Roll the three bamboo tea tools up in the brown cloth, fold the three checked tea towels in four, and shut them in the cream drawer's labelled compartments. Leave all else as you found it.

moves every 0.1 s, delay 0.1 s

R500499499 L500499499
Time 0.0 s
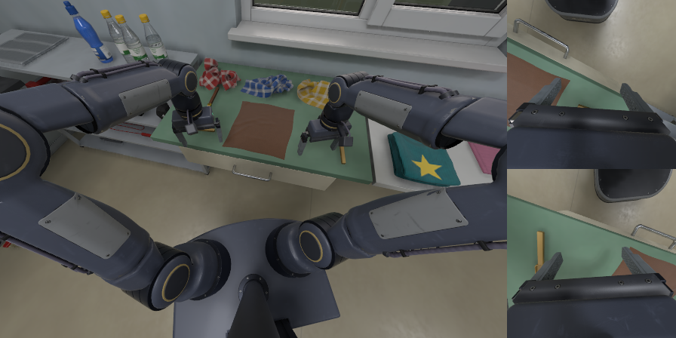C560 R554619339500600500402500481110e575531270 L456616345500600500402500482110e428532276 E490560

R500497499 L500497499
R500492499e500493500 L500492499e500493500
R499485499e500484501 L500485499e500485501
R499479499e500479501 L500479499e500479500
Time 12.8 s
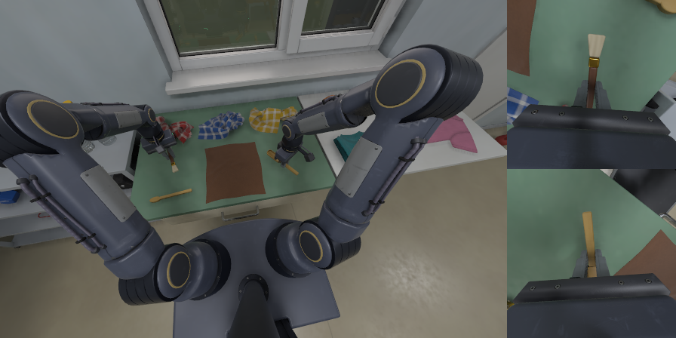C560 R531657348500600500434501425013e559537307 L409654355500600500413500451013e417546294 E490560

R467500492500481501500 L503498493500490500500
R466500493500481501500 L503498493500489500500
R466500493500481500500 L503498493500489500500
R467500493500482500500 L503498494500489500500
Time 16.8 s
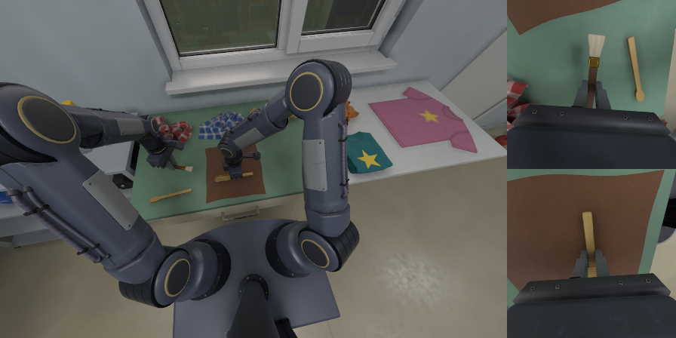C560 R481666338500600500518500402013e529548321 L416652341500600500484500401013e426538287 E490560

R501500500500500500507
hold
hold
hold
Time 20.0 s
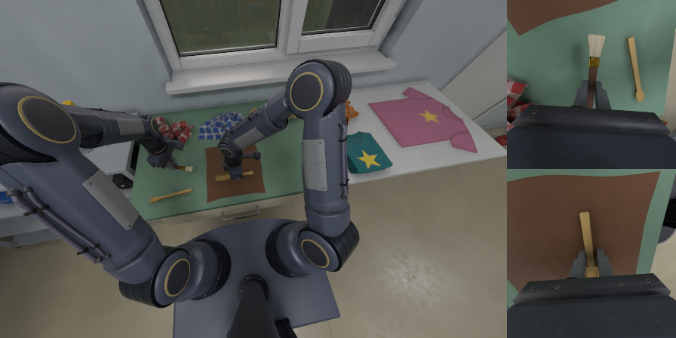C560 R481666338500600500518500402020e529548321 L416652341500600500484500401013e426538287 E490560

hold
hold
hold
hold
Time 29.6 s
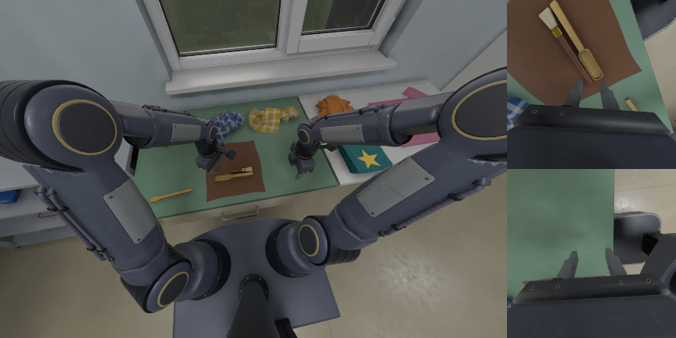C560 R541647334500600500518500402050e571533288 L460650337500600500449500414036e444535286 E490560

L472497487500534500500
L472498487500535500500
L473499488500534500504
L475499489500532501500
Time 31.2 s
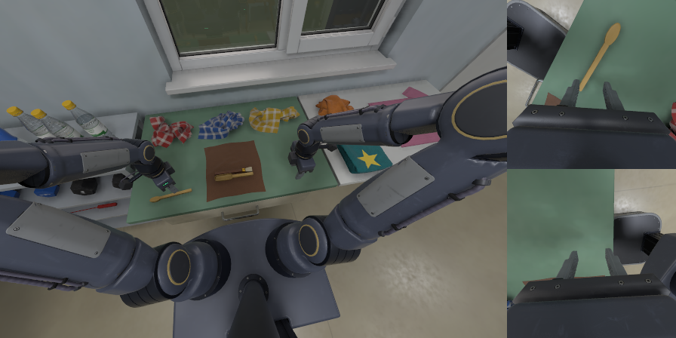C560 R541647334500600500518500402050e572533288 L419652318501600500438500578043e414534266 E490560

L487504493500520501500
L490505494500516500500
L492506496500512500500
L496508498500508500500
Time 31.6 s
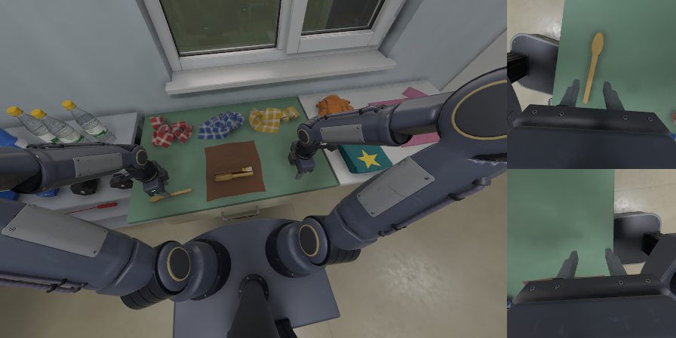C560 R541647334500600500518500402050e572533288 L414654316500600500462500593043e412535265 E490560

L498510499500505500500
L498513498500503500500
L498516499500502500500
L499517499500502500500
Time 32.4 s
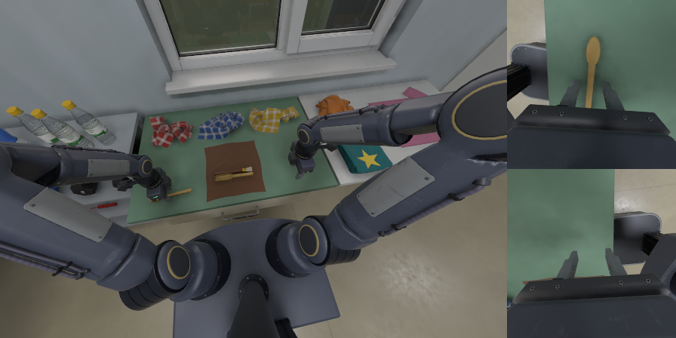C560 R541647334500600500518500402050e572533288 L412666315501600500471501596043e408540274 E490560

hold
hold
hold
hold
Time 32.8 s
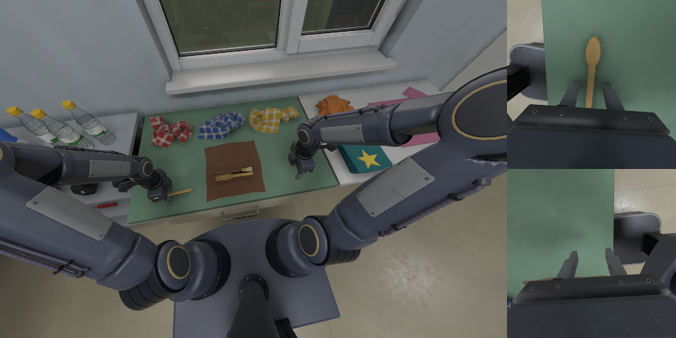C560 R541647334500600500518500402050e572533288 L412666315501600500472500596043e408540275 E490560

L500500499500500500496
hold
hold
hold
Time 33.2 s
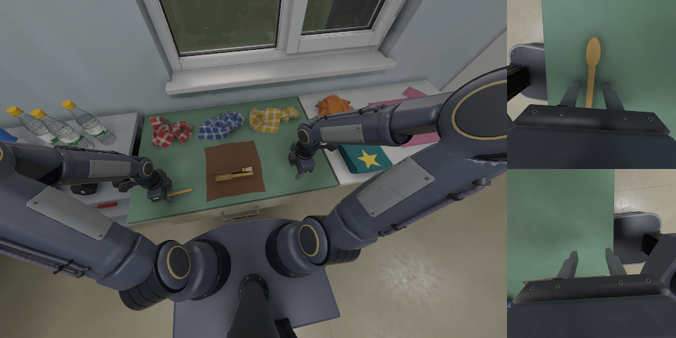C560 R541647334500600500518500402050e572533288 L412667315501600500472500596039e408540275 E490560

L500499499500500501496
hold
L501500500500500500500
L501500500
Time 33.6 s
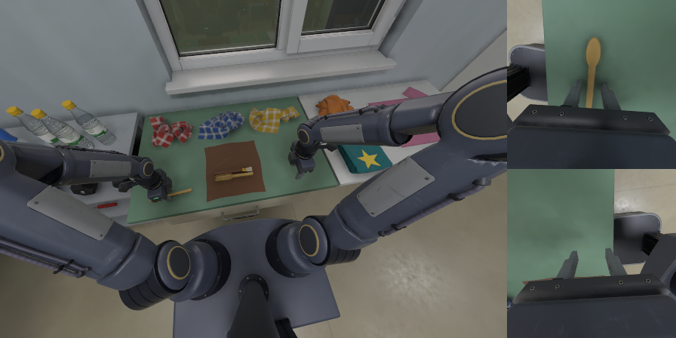C560 R541647334500600500518500402050e572533288 L412667315500600500472500596035e408540276 E490560

L500499499500500500496
L500500499
L500500499500500500496
hold
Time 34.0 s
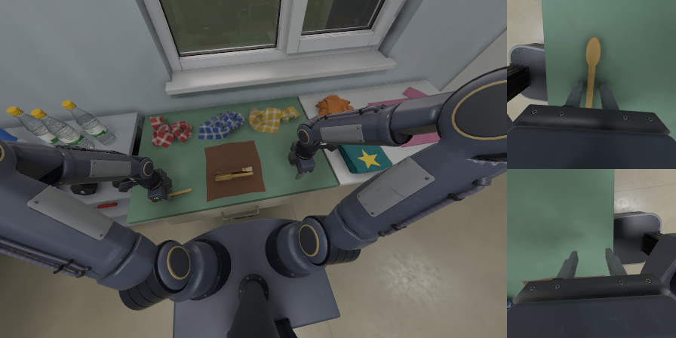C560 R541647334500600500518500402050e572533288 L412667315500600500472500596027e408540276 E490560

L500499499500500500496
hold
L501499499500500500496
hold
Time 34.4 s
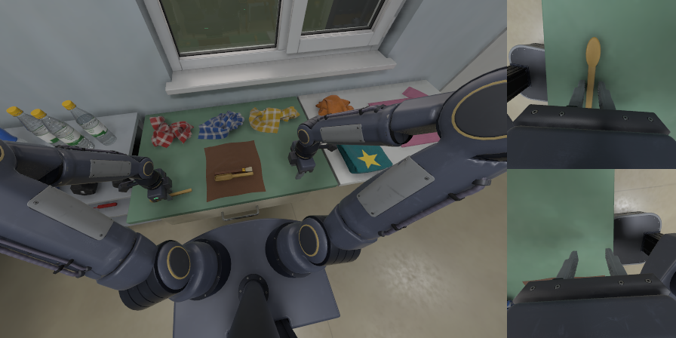C560 R541647334500600500518500402050e572533288 L412667315500600500472500596019e408540276 E490560

L500500500500500500496
hold
L500500499500500500496
hold
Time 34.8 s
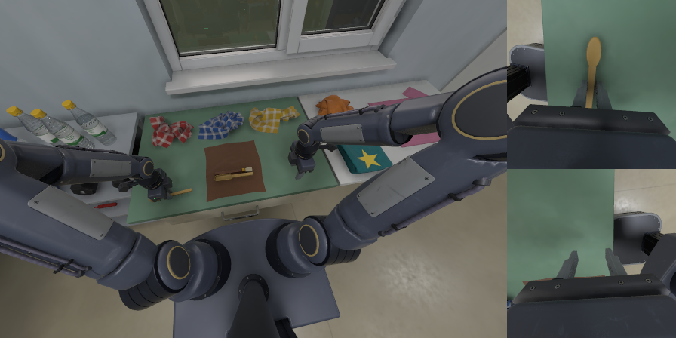C560 R541647334500600500518500402050e572533288 L412667315500600500472500596012e408540276 E490560

L500499499500500500497
hold
hold
hold
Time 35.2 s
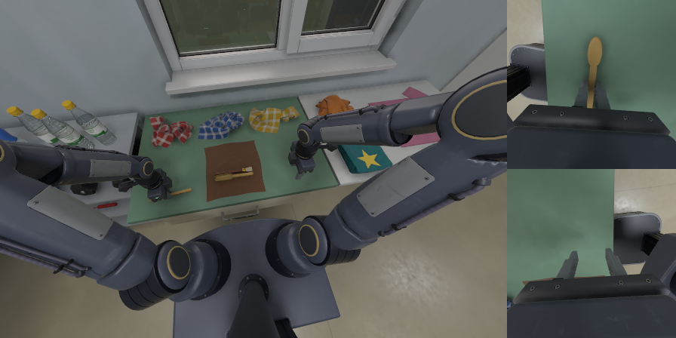C560 R541647334500600500518500402050e572533288 L412667315500600500472500596011e408540276 E490560

hold
hold
L501500499500500500497
hold
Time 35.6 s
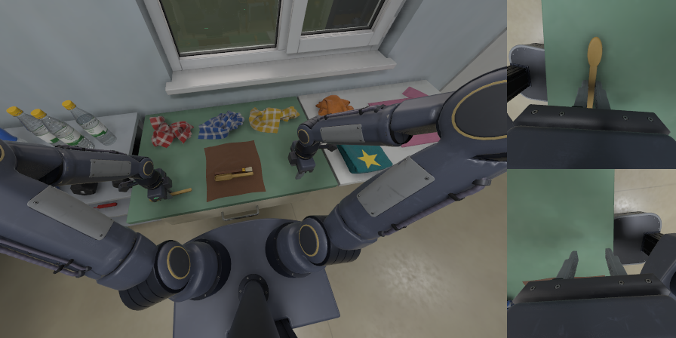C560 R541647334500600500518500402050e572533288 L412667315500600500472500596011e408540276 E490560

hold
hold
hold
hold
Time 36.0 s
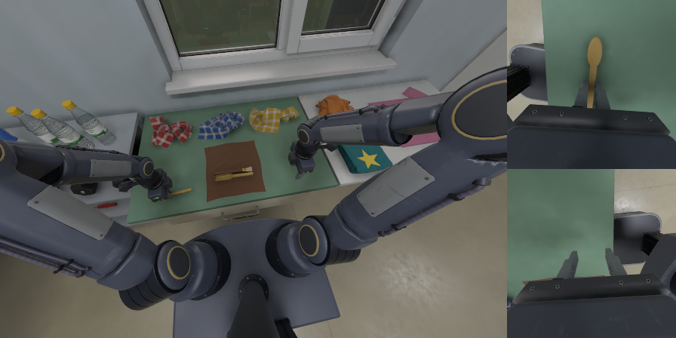C560 R541647334500600500518500402050e572533288 L412667315500600500472500596011e408540276 E490560

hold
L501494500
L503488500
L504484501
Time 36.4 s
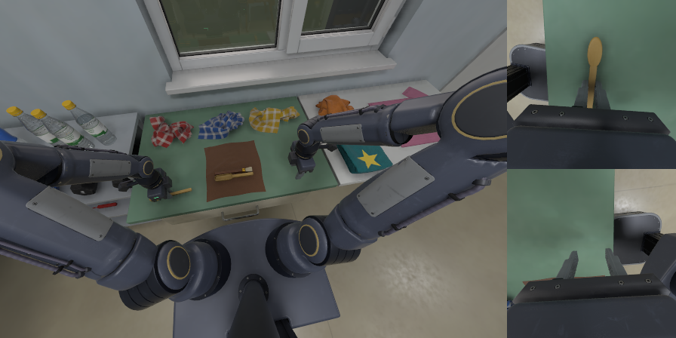C560 R541647334500600500518500402050e572533288 L413665315500600500472500596011e408540275 E490560

L506482501
L507483502500500500506
L508486503
L512490504
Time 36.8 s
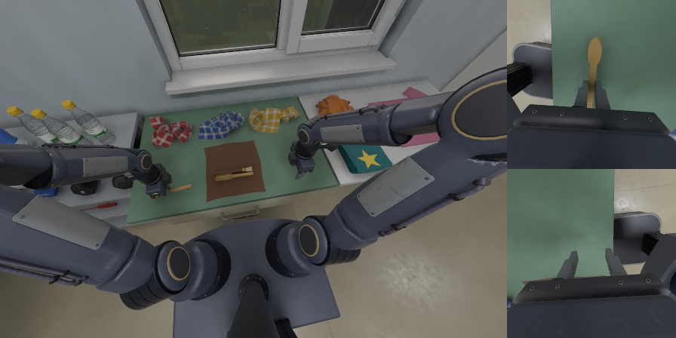C560 R541647334500600500518500402050e571533288 L415658316500600499472500596011e410537270 E490560

L518494506500501500500
L526497510500502500500
L534497513
L542497516501502500500
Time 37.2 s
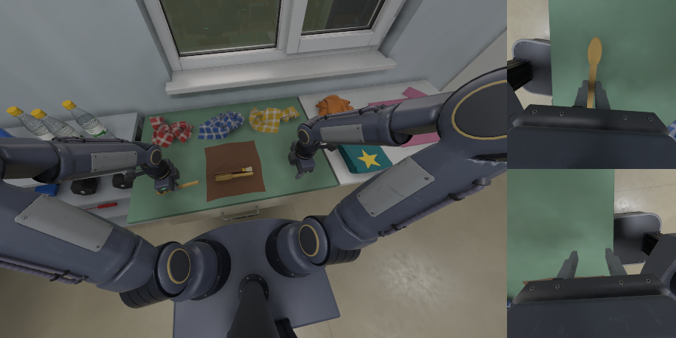C560 R541647334500600500518500402050e572533288 L424656320500600499473501596011e412536271 E490560

L547497517501503499500
L550497518500503499500
L552497519500502500500
L552498519500502500500
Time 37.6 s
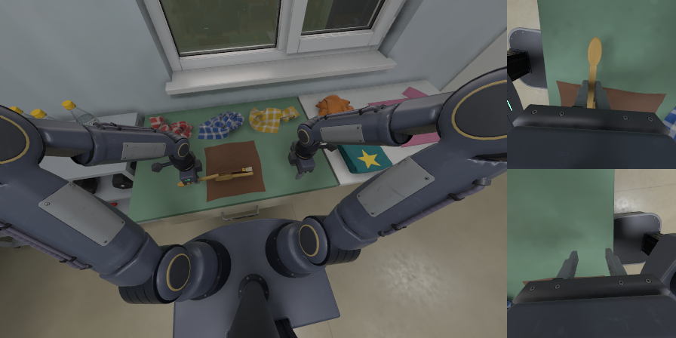C560 R541647334500600500518500402050e571533288 L445655328500600500477500597011e418538281 E490560

L549498518500503499500
L545498516500503499500
L540499514501502500500
L532499510501501500500
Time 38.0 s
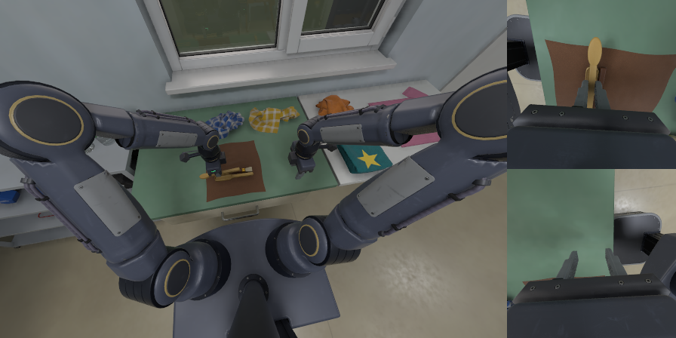C560 R541647334500600500518500402050e571533288 L465654336500600499481501598011e428540292 E490560

L524499507
L514500504500501499500
L507503501
L503506500
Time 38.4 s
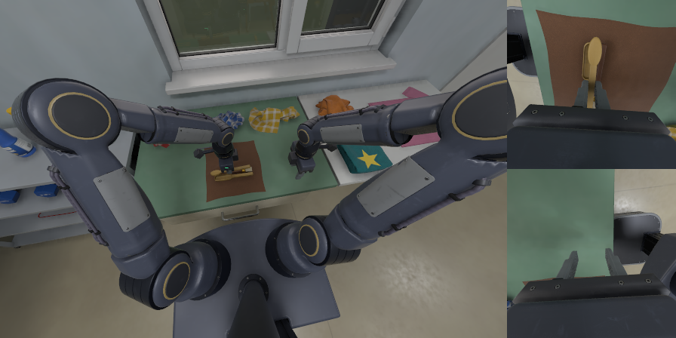C560 R541647334500600500518500402050e571533288 L474654339500600500482500598011e434542297 E490560

L503509500
L503510500
L502510500
L501509500
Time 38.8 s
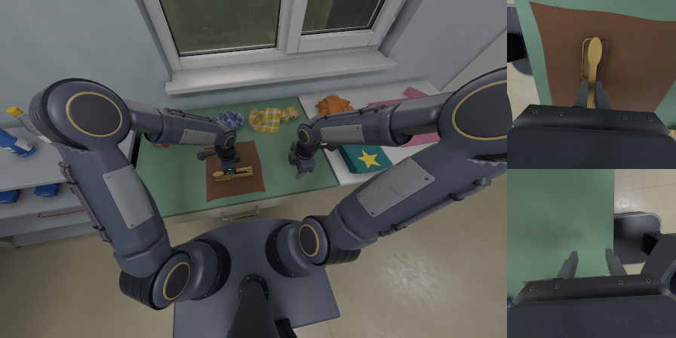C560 R541647334500600500518500402050e571533288 L476659339501600500482500598011e436544300 E490560

L501508499
L501504499
L500501499
hold
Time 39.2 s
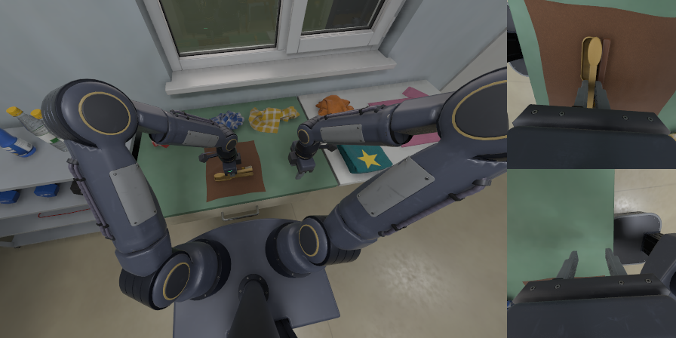C560 R541647334500600500518500402050e571533288 L476661339500600500482500598011e437546302 E490560

hold
L500500499
hold
L500500499500500500510
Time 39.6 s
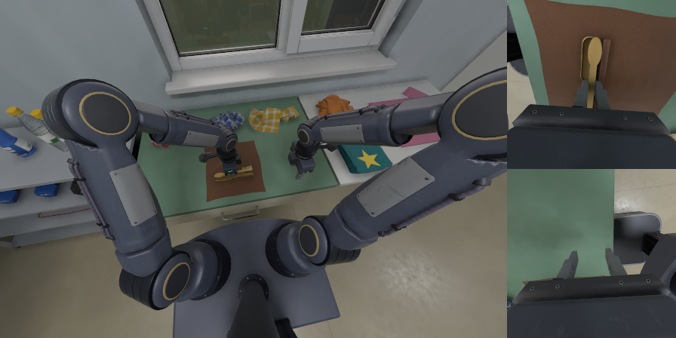C560 R541647334500600500518500402050e571533288 L476662339500600500482500598011e437546302 E490560

L499499499500500500506
hold
hold
hold
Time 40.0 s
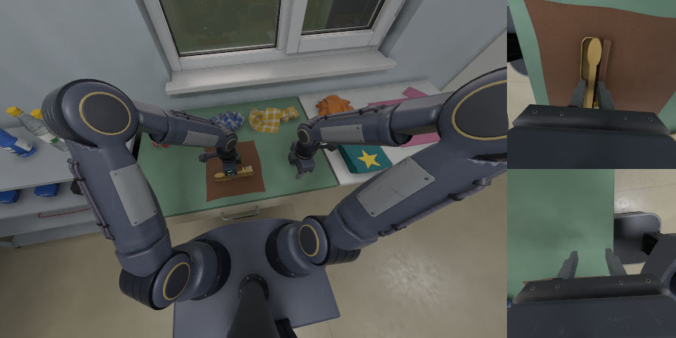C560 R541647334500600500518500402050e571533288 L476662339500600500482500598019e437546302 E490560

hold
L500500499500500500508
hold
hold
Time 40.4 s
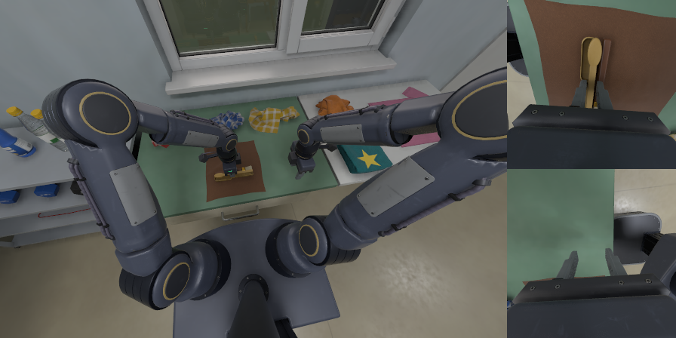C560 R541647334500600500518500402050e571533288 L476662339500600500482501598017e437546302 E490560

hold
hold
hold
hold
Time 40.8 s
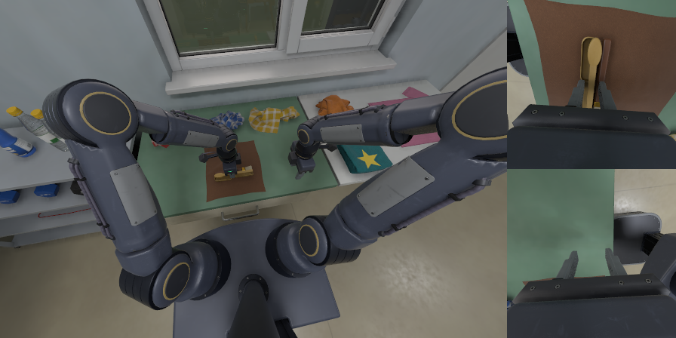C560 R541647334500600500518500402050e571533288 L476662339500600500482501598025e437546302 E490560

hold
R495501498 L499495499
R489502496500500500496 L498490498
R482504494 L498486496
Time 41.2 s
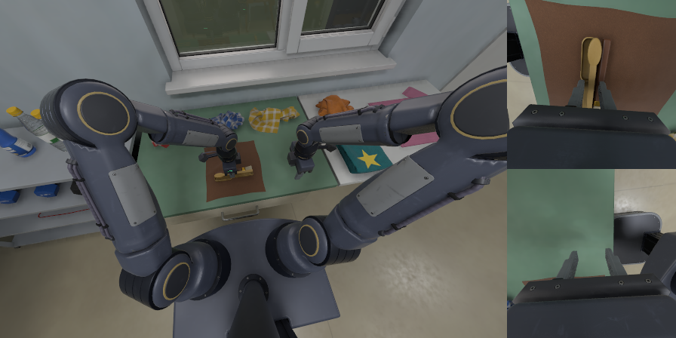C560 R540648334500600500518500402050e571533288 L476660339500600500482500598025e437545301 E490560

R478505493 L498485495
R475505492 L497487495
R472506491 L496491494
R469507491500500500496 L493495490
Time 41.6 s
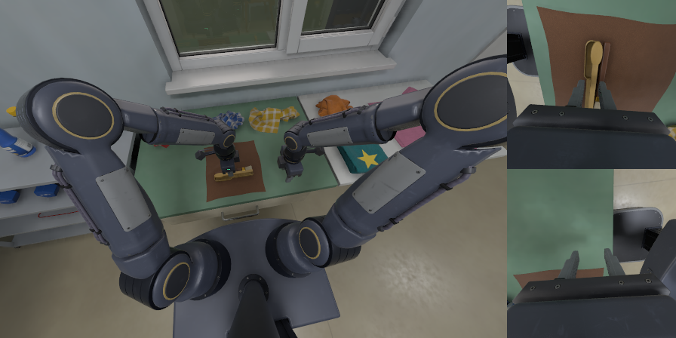C560 R530650331500600500518500402046e568533293 L475655338500600500482500598025e435543297 E490560

R468508491 L490500486500500500504
R468508490500500500496 L487503480
R469509490 L484504475
R471509491 L482505472
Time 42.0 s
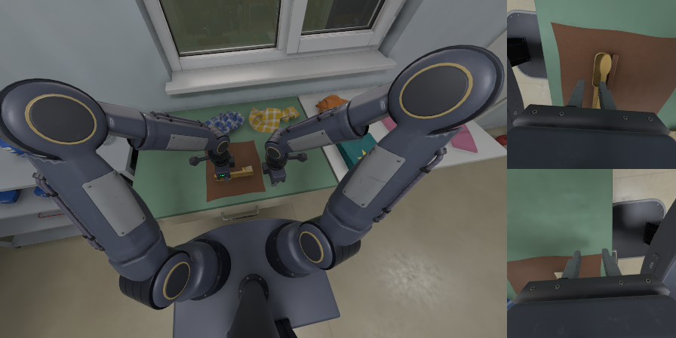C560 R517654327501600500518500402038e561534301 L470655331501600500482500598027e432540293 E490560

R473509492 L481506471500500500506
R478508493 L483507473
R481509494 L484507476
R487509496501500501497 L488507481
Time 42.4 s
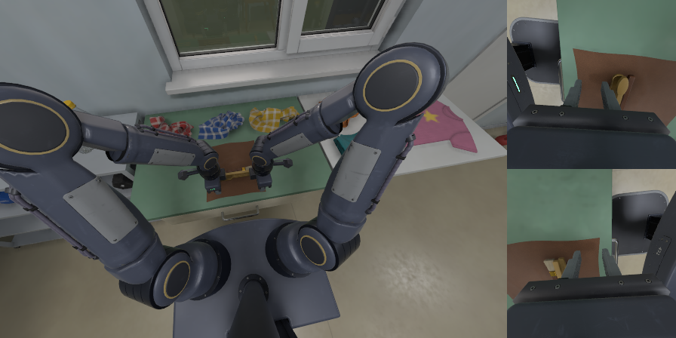C560 R506658324501600500518500402038e551536307 L463658319501600500482500598035e429537287 E490560

R492508497 L493507487
R496508498 L497508493
R499509499 L499509497
R500510500 L500509500
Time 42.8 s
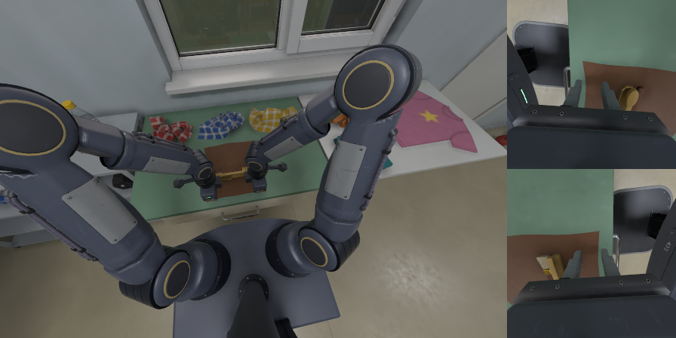C560 R503662323500600500518500402035e545538311 L460662315501600500482500598035e428537286 E490560

R501509499 L500510499
R501508499 L500508500
R500506499 L500506499
R500504499 L501504500
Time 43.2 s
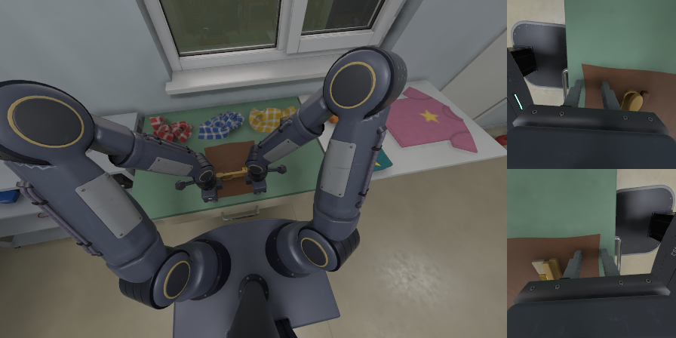C560 R503666323500600500518500402035e542540313 L460666315501600500482501598035e430539290 E490560

R500502500 L500502499
L500502499
R501502500
hold
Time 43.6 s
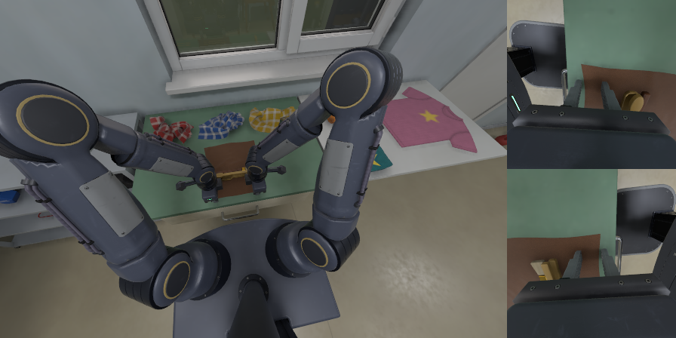C560 R503666323500600501518501402035e541540314 L460666315500600500482500598035e431539291 E490560

hold
R500501500499500500496 L500501500500500500496
R500501501499500500493 L500500501500500500493
R500501502 L500500502
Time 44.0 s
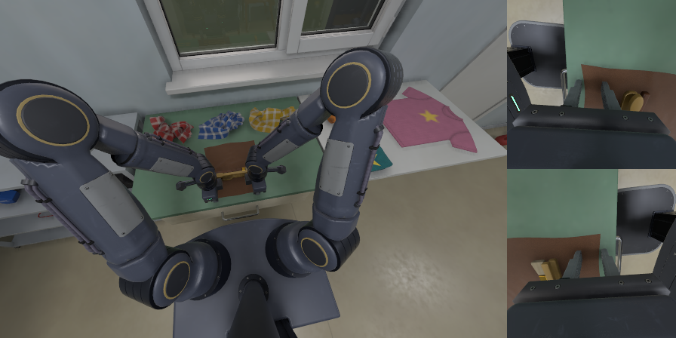C560 R503666324499600500518500402035e541540314 L460666315500600500482500598035e431539291 E490560

R500501502500500499493 L500500502
R500501501500500500493 L500500501499500500493
R500501501500500500493 L499500502
R501501502 L499500502500500500495
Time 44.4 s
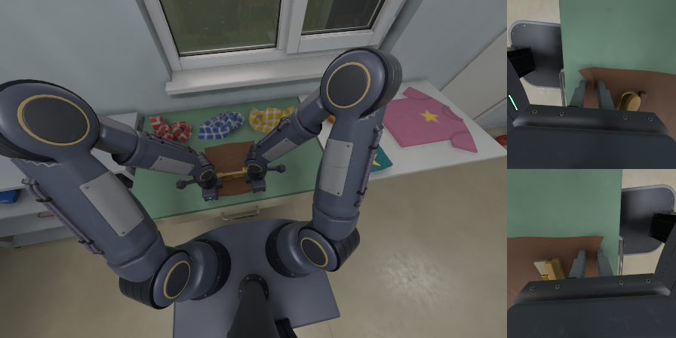C560 R502666325500600501518501402017e542540314 L460666316500600500482500598021e430539291 E490560

R500501502499500500495 L500501502
R500501502 L500500502500500500496
R500501502500500500497 L500500502500500500494
R500501502 L500500502500500500496
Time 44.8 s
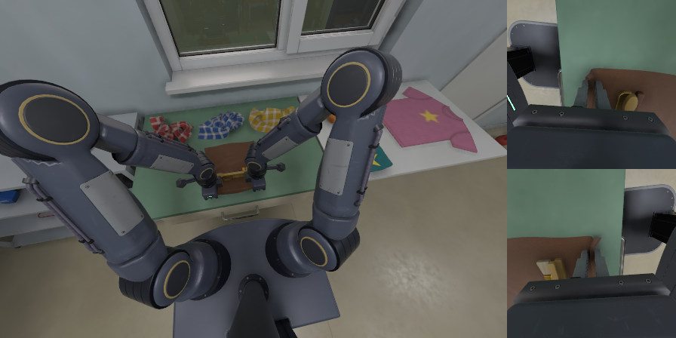C560 R502666326500600500518500402008e542541315 L459666317500600500482500598010e430540292 E490560

R500501502500500500497 L500500502500500500497
R500501502 L500500502
R500501501500500500505 L500500501500500500497
hold
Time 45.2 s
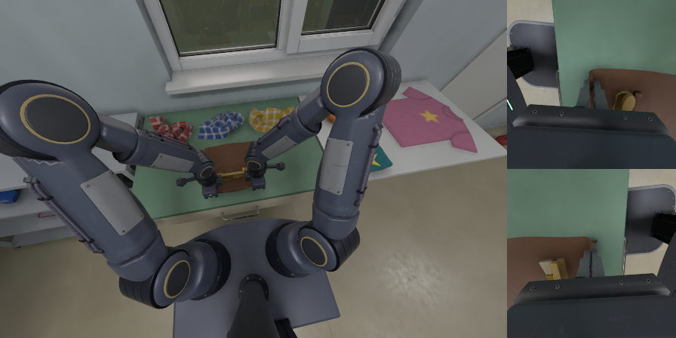C560 R502666327500600500518500402002e542541315 L459666318500600500482500598002e430540292 E490560

L499501500500500500505
R501501500500500500497 L499501500500500500497
R500501500500500500497
L500500500500500500497
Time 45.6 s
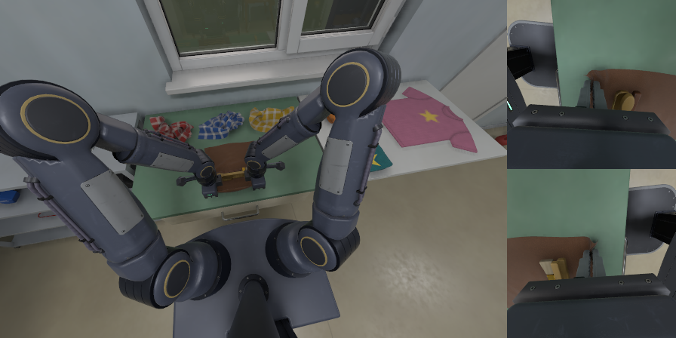C560 R502666327500600500519500402004e542541316 L459666319501600500482500598004e430540292 E490560

hold
hold
hold
hold
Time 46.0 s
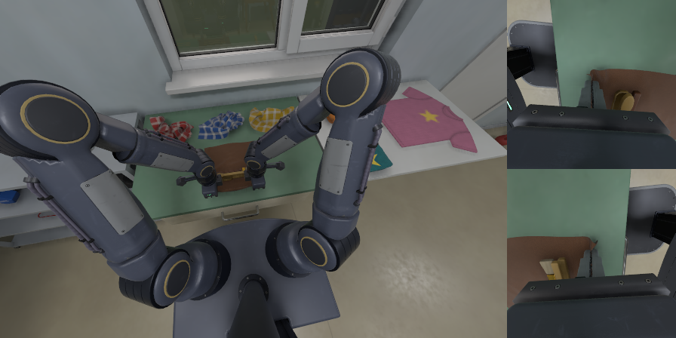C560 R502666327500600500519500402002e542541315 L459666319501600500482500598002e429540292 E490560

R501501499500500500504 L500501499500500500504
hold
hold
hold
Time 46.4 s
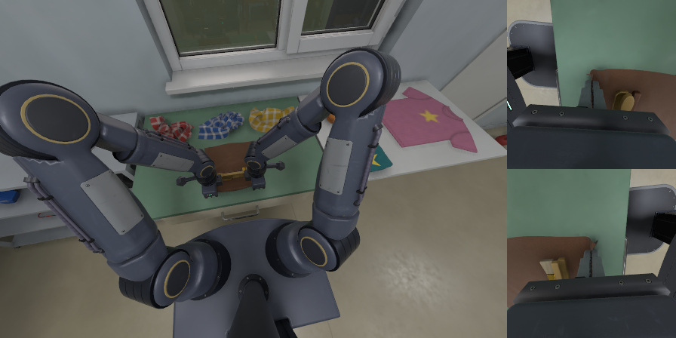C560 R502666327500600500519501402002e542541315 L459666319501600500482500598002e430540292 E490560

hold
hold
hold
R501499500499500500500 L500498500
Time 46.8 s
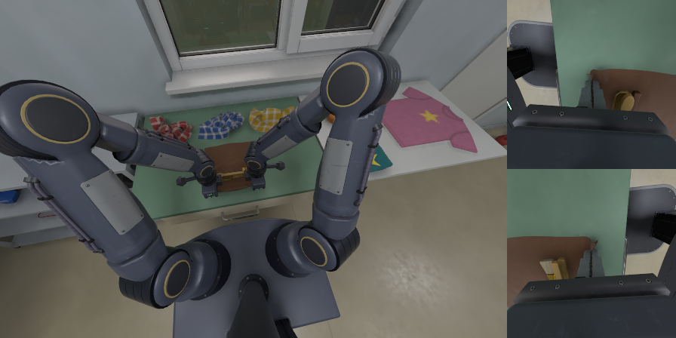C560 R502666327499600500519501402002e542541315 L459666319501600500482500598002e430540292 E490560

R501496500 L499496500499500500500
R501493501498500499500 L499493501
R500491501498500499500 L499491501498500500500
R500490501498500499500 L499490502497500500500
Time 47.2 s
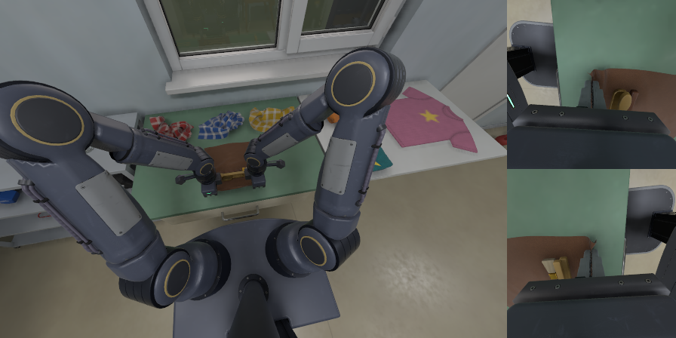C560 R502664328500600498519498402002e544541315 L459664319501600498482502598002e428540291 E490560

R501490502497500500500 L499490503
R500491503497500500500 L499491503498500499500
R500492503497500499500 L500492503497500499500
R500492503497500499500 L499492504496500500500
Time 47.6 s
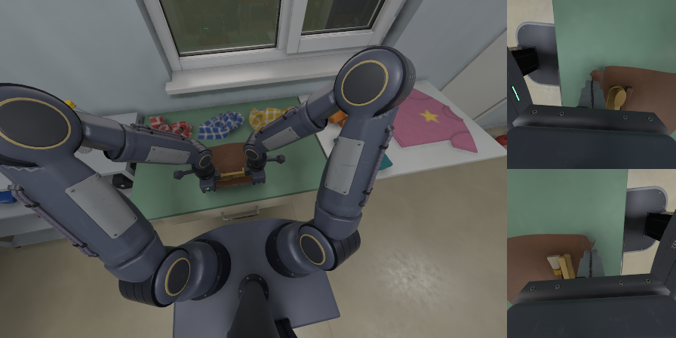C560 R502660329501600494519494402002e547541315 L459660321502600494482506598002e425539289 E490560

R500493505496500499500 L498493505495500500500
R499494507495500499500 L498494506495500499500
R499494508494500499500 L498494508494500499500
R499494509494500498500 L498494509494500499500
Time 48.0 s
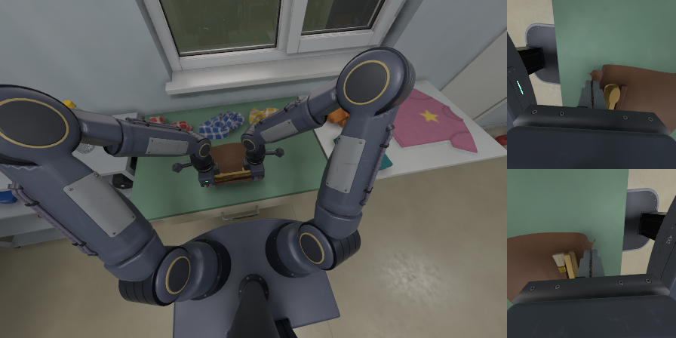C560 R501658332502599487519487403002e549542316 L458658323503599487482513598002e423541290 E490560

R499495509494500498500 L498495509494500499500
R498496509494500499500 L498496509494500499500
R499497510494500499500 L498497509494500499500
R499499509494500499500 L498498509494500499500
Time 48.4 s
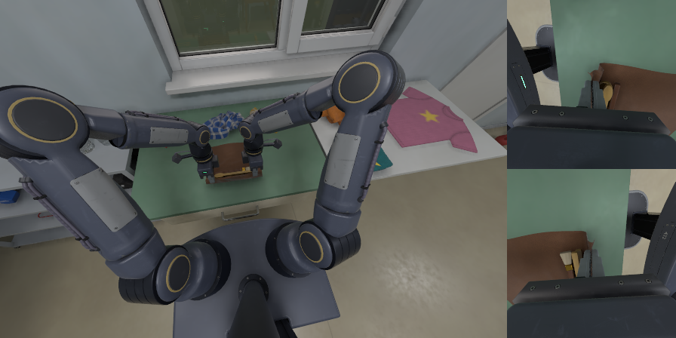C560 R501656336504598478518478404002e549545320 L457656328505597478482522596002e422544294 E490560

R499500509494500499500 L498500509494500499500
R499500509494500499500 L498500510494500499500
R499500510494500499500 L498500510494500499500
R499500510494500499500 L498500509494500500500
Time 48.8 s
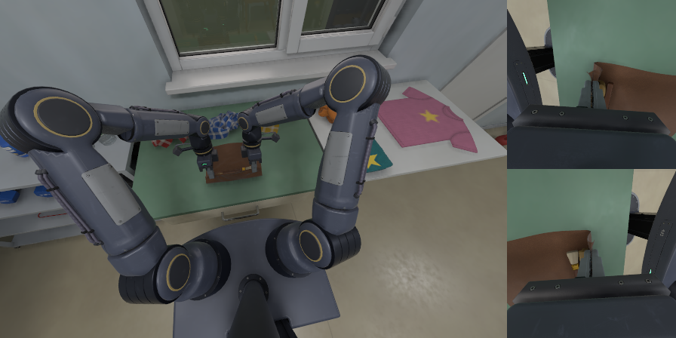C560 R500656340505595469518469407002e548550325 L457655332507595469483532593002e421548299 E490560

R499500509494500498500 L498501509494500500500
R499500509495500498500 L498501509495500499500
R499501509496500499500 L498500508495500499500
R499501508496500499500 L498500508496500499500
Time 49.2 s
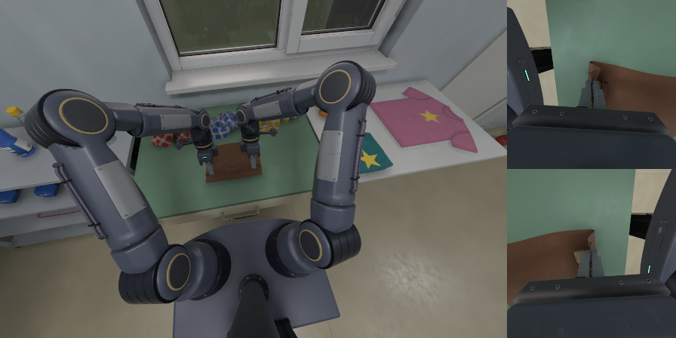C560 R499656344507592461517461410002e546555330 L456656336508592461483540590002e421553304 E490560

R499501507496500499500 L499501508496500500500
R499501507496500499500 L499501507496500500500
R499501507496500499500 L499501507496500499500
R499501506496500499500 L498501506496500499500
